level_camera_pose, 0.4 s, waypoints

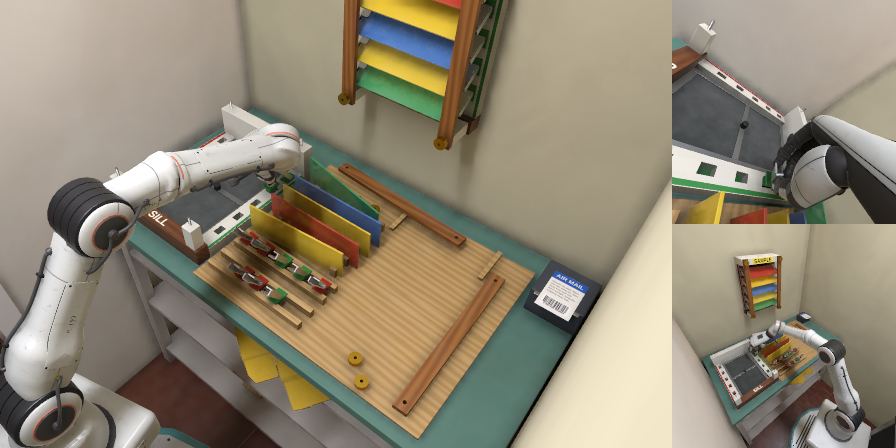R -161 938 1075, 11 96 26, -49 -17 86, 9, tips 21 51 176, 34 85 178, 8 77 175, -14 61 79, -31 59 72. Base. Camera 1034, 1 72 70, 100 -2 0
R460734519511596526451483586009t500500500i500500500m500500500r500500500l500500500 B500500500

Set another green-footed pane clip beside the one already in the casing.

R460738519511596526451482586000t504512497i498488496l501500501
